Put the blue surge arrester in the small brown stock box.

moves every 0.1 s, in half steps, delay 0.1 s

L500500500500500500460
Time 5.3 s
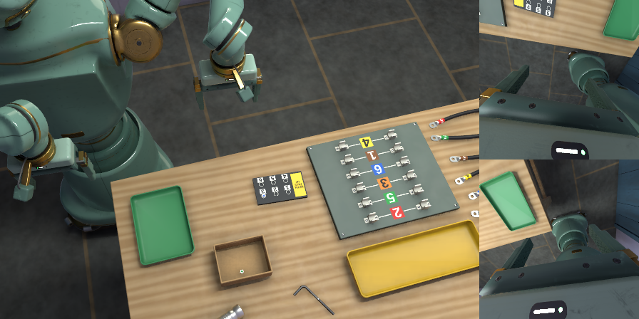C564 R415712340500600499402500482110e343663334 L499708387500600499402500482110e492642459

L504504495500500500460e512508496
L508510487500500500460e529520489
L519522472500500500460e554534476
R498498501 L529534455500500500463e569542455
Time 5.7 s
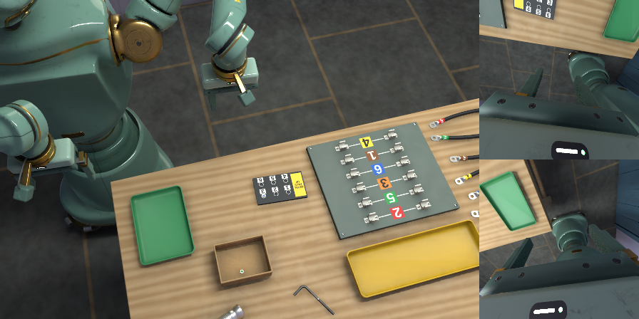C564 R415712339500600499402500482110e343663334 L501711384500600499402500482032e498645457

L537546441e567538439
L542552432e557534429
L545556428e549534425
L545558428499500498500e544538424
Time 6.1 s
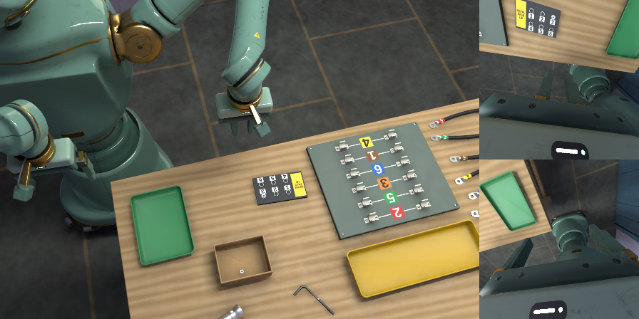C564 R415712339500600499402500482110e343663334 L510721371499600500402499482024e510653442

L541560431e539540428
L539566435499500498500e534542431
L536574444
L529582455
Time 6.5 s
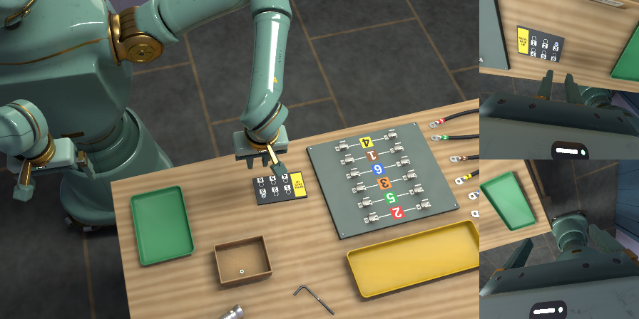C564 R415712339500600499402500482110e343663334 L518735357499600501402499481024e518662427

L521580468
L512572479
L505554489
L502538496
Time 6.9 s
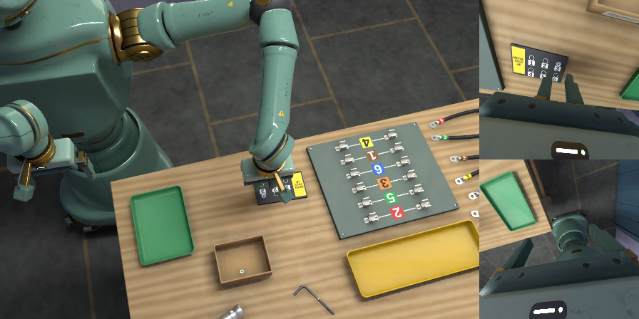C564 R415712339500600499402500482110e343663334 L522752352500600500402500481024e521669420

L500520500
hold
hold
hold
hold
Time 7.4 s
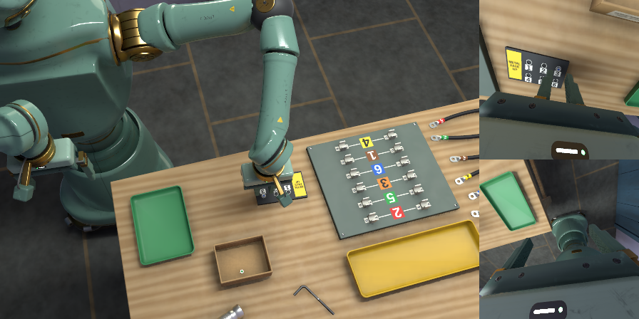C564 R415712339500600500402500482110e343663334 L522753352500600500402500481024e521670419

L500506500
L502514499
L503522498
L502526499
L500524500
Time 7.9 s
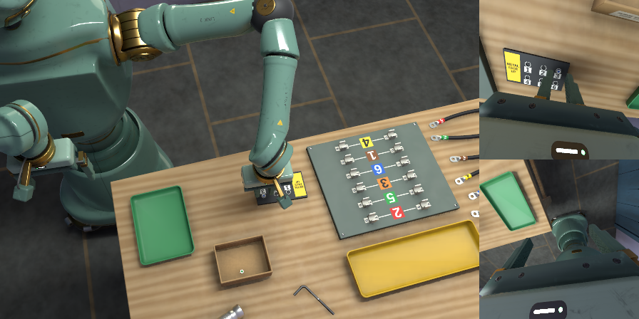C564 R415712339500600500402500482110e343663334 L522757352500600500402500481024e522672418

L500518500
L500512500
L500508500
hold
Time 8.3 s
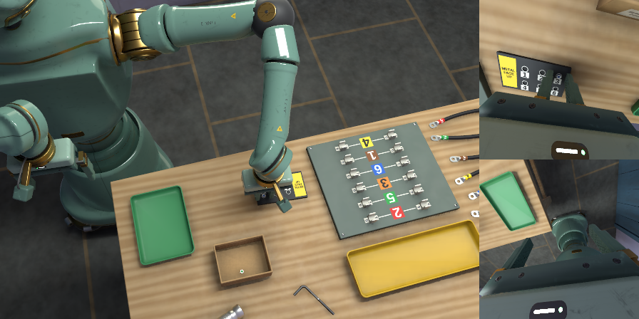C564 R415712339500600499402500482110e343663334 L522761352500600500402500481024e522673417

hold
hold
L498502501502500499476
hold
hold
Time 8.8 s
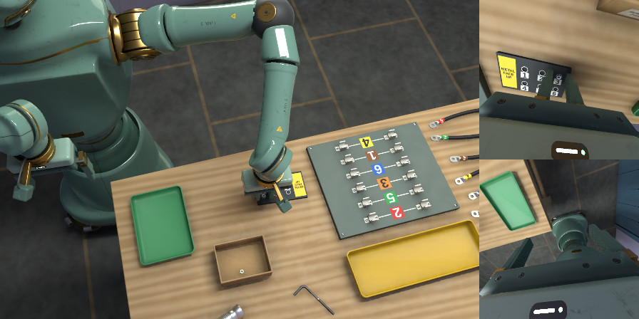C564 R415712340500600500402500482110e343663334 L522761352500600500402500481007e522672416

hold
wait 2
L501494502
L501484502
L498468501
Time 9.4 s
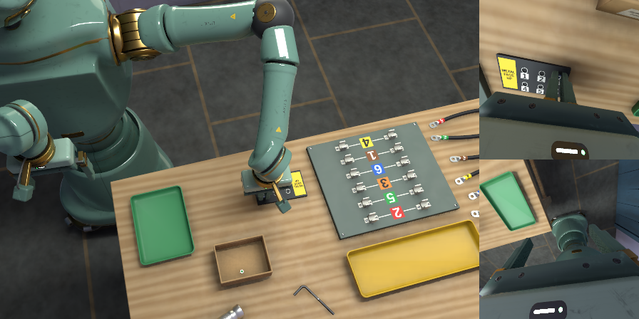C564 R415712339500600500402500482110e343663334 L522760352500600500402500481006e522672417

L497452500
L493438487500498500500
L491432470
R500500500 L482448444500498500500
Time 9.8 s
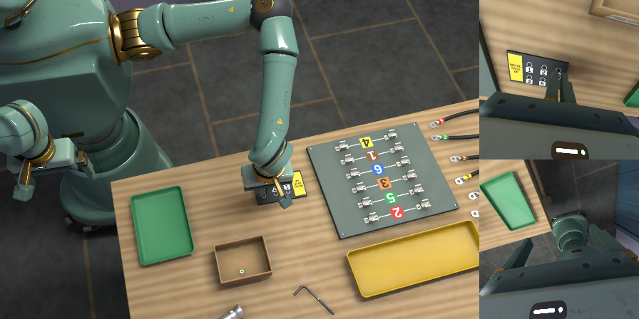C564 R415712340500600499402500482110e343663334 L521747349500600500402500480006e519666416

L473470421500498500500
L468488407500498500500
L465496404
L465500407498498501500e472520414
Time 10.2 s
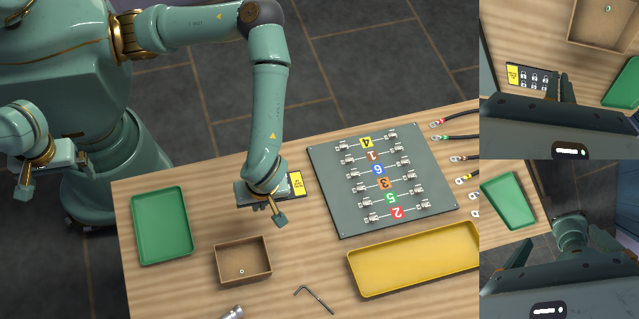C564 R415712339500600499402500482110e343663334 L515744331500600501402501479006e512661397

L467502410e482540427
L473508421497498500500e486544439
L480514438497498500500e489544451
L488516462497498500500e496536471
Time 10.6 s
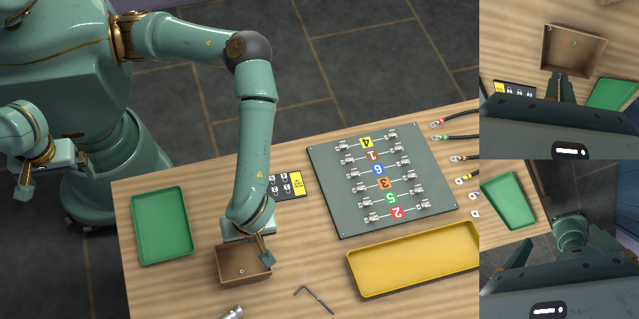C564 R415712339500600499402500482110e343663334 L509745315500600501402500478006e508670383

L494516482e501524487
L498510494
hold
hold
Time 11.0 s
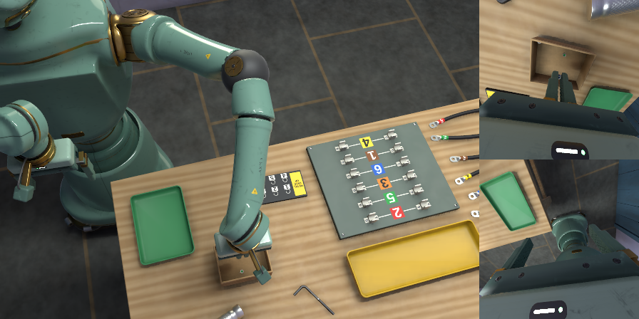C564 R415712340500600499402500482110e343663334 L508748312500600500403500478006e508673381

hold
L501506502
L501514502
L500528500
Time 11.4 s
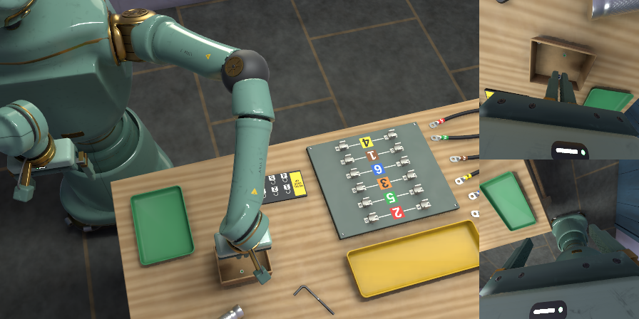C564 R415712339500600500402500482110e343663334 L508749312500600500403500477006e508674381

L500536500
L498538501
L498534501
L498530501
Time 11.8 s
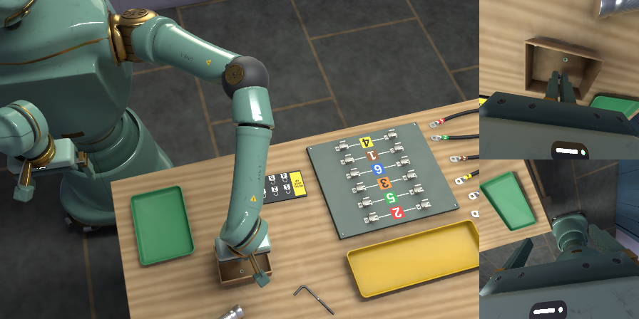C564 R415712339500600500402500482110e343663334 L508758312500600500403500477006e508677379

L500522500
L500514500
L501508502
L500504503
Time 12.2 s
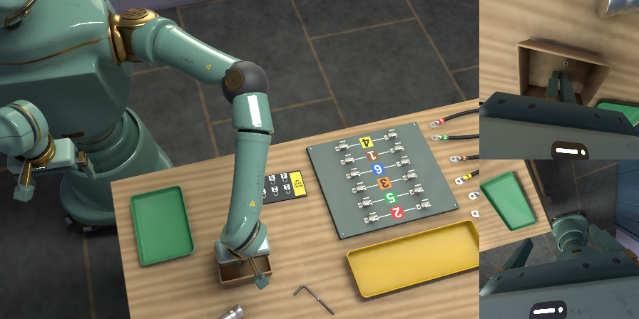C564 R415712339500600499402500482110e343663334 L508761312500600500403500477006e508679379

hold
hold
L500500500500500500500
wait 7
L500500500500500500514
hold
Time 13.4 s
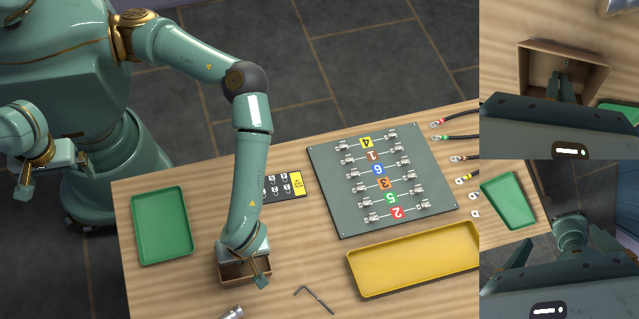C564 R415712339500600500402500482110e343663334 L508761311500600500403500477006e508679379

hold
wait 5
L500496503
hold
hold
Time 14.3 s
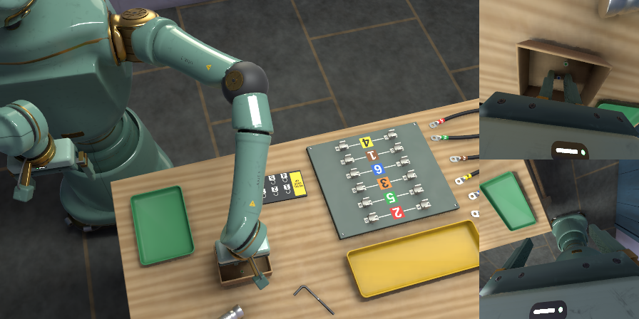C564 R415712339500600500402500482110e343663334 L509760312500600500403500477020e508679379

hold
L498490501
L498478501
L500456503
L500438503
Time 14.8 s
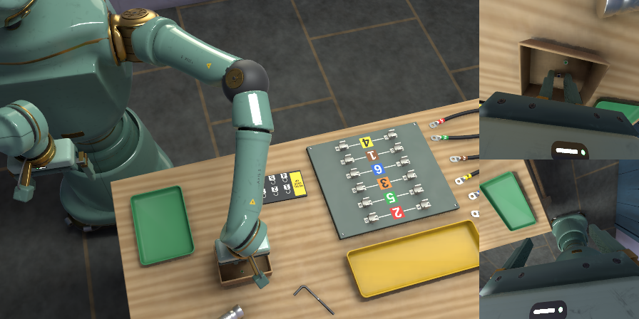C564 R415712339500600500402500482110e343663334 L508756312500600500403500477020e508676380

L497416507
L496406515
L494414526
L495428534
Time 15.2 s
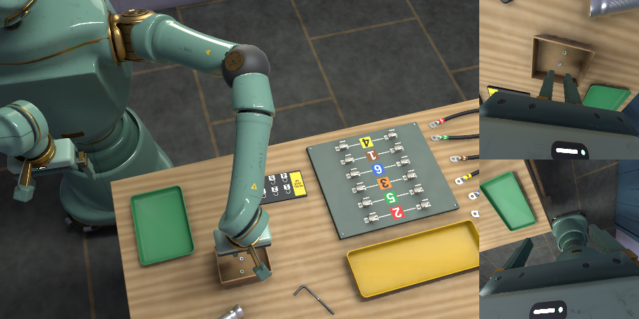C564 R415712339500600500402500482110e343663334 L508740314500600499403500478020e508667386

L495450531
L496470522
L499488513
hold
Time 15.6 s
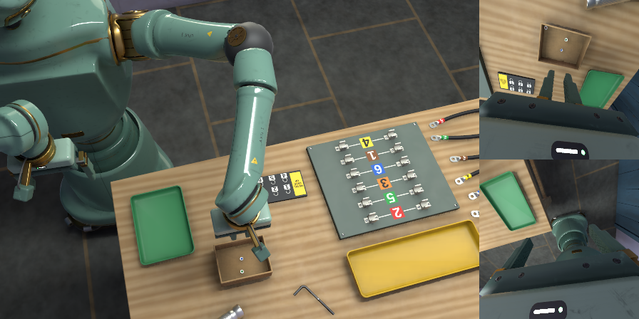C564 R415712339500600500402500482110e343663334 L507731319500600499403500478020e510664391

L498498501
L498498501
hold
L498500501500498500500
hold
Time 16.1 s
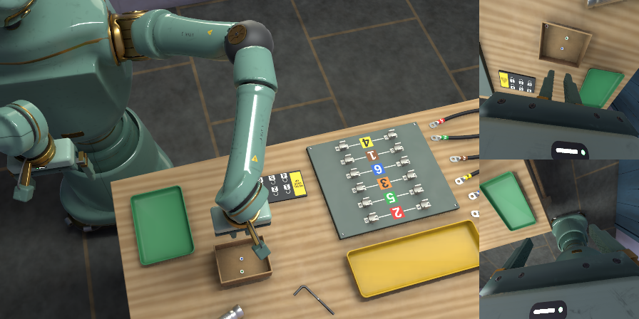C564 R415712339500600500402500482110e343663334 L507731319500600500403500477020e509663391

hold
hold
L501498502
hold
hold
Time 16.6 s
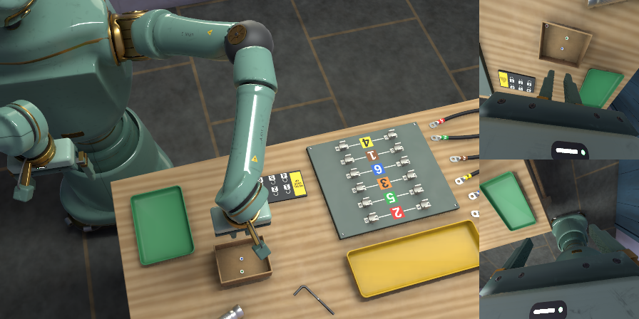C564 R415712339500600500402500482110e343663334 L507731319500600500403500477020e509663391

hold
hold
hold
hold
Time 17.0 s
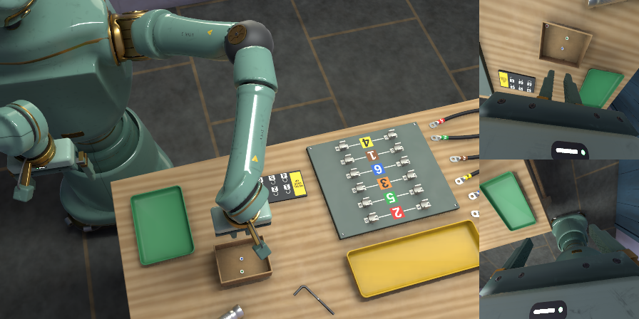C564 R415712339500600500402500482110e343663334 L507731319500600500403500477020e509663391

done
